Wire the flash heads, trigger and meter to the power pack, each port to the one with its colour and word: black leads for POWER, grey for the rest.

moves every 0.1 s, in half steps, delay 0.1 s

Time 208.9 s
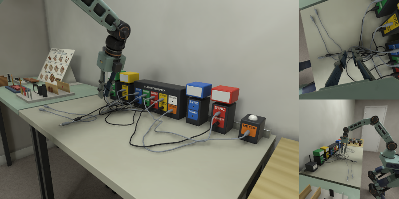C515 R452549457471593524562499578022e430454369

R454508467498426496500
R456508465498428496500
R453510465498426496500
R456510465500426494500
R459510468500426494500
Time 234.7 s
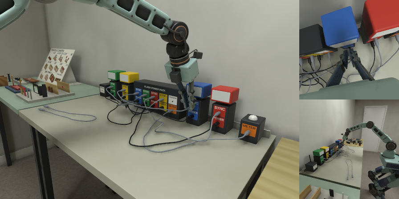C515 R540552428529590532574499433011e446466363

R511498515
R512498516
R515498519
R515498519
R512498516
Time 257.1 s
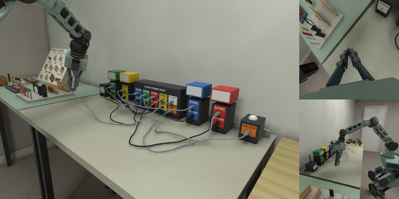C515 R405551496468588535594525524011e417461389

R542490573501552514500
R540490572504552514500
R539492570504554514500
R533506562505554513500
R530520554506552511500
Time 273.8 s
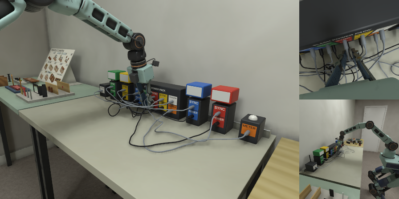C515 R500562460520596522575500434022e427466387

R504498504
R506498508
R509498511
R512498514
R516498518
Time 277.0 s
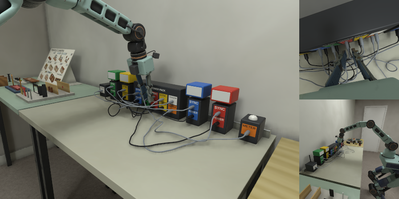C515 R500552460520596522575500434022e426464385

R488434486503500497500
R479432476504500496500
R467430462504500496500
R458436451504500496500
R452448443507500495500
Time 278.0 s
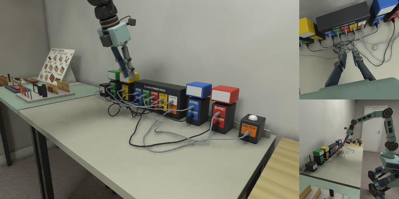C515 R480524438528591531575499434022e403437357

R481490480500500500500
R492498490
hold
R500500500
R501500501500500500500
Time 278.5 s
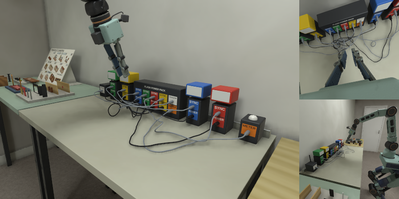C515 R476522434529591531575499434022e398434351

hold
hold
hold
hold
hold
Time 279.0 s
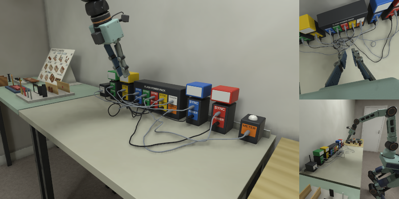C515 R476522434529591531575499434022e398434351

hold
hold
hold
hold
hold
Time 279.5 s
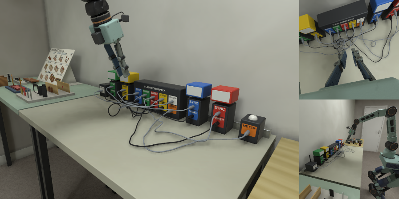C515 R476522434529591531575499434022e398434351

done
